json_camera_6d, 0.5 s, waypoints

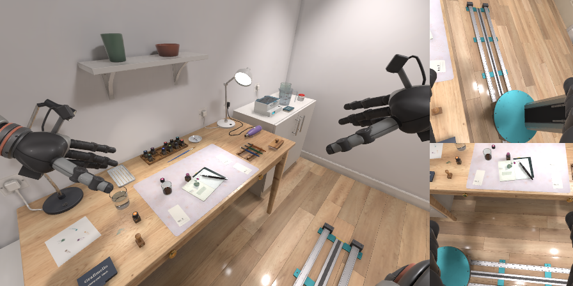R 269 -23 391, -60 30 74, 61 -43 67, 126, tips 0 -76 145, 23 103 129, 0 74 147, -23 103 129. L -231 64 400, 79 42 45, 41 20 -89, 126, tips 0 76 145, 23 -103 129, 0 -74 147, -23 -103 129. Base. Camera 1423, 0 -85 -53
{"right": {"position": [0.269, -0.023, 0.391], "rotation": [-0.516, -0.853, -0.073, 0.607, -0.425, 0.671], "gripper": 0.126, "thumb": [0.000, -0.076, 0.145], "index": [0.023, 0.103, 0.129], "middle": [0.000, 0.074, 0.147], "ring": [-0.023, 0.103, 0.129]}, "left": {"position": [-0.231, 0.064, 0.400], "rotation": [0.463, -0.886, 0.015, 0.409, 0.198, -0.891], "gripper": 0.126, "thumb": [0.000, 0.076, 0.145], "index": [0.023, -0.103, 0.129], "middle": [0.000, -0.074, 0.147], "ring": [-0.023, -0.103, 0.129]}, "base": [0.000, 0.000, 0.000]}

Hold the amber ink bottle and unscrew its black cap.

{"right": {"position": [0.209, -0.032, 0.378], "rotation": [-0.163, -0.967, 0.196, 0.511, 0.087, 0.855], "gripper": 0.126, "thumb": [0.000, -0.075, 0.145], "index": [0.023, 0.103, 0.129], "middle": [0.000, 0.074, 0.147], "ring": [-0.023, 0.103, 0.129]}, "left": {"position": [-0.231, 0.064, 0.400], "rotation": [0.463, -0.886, 0.015, 0.409, 0.198, -0.891], "gripper": 0.126, "thumb": [0.000, 0.076, 0.145], "index": [0.023, -0.103, 0.129], "middle": [0.000, -0.074, 0.147], "ring": [-0.023, -0.103, 0.129]}, "base": [0.000, 0.000, 0.000]}
